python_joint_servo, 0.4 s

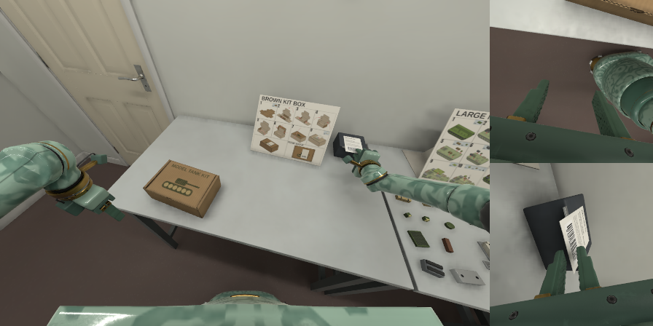R joints 65 52 -101 62 -23 -39 56, 649 -503 880, 91 -27 -32, 30 -9 95, 16. L joints 7 66 -4 127 115 -129 61, 334 384 961, 0 0 -100, -35 -94 0, 60. Torso joints 366. Base. Head 0 49. Camera 134 0 1400, 66 0 -75, 0 -100 0
right.servo_j([1.134, 0.902, -1.763, 1.088, -0.402, -0.675, 0.981])
right.gripper.move(0.016)
left.servo_j([0.127, 1.149, -0.067, 2.209, 2.016, -2.249, 1.073])
left.gripper.move(0.060)
torso.move(0.366)
base.move(0.000, 0.000, 0.000)
head.move(0.002, 0.849)

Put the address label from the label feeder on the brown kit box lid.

right.servo_j([1.136, 0.881, -1.760, 1.042, -0.420, -0.647, 0.987])
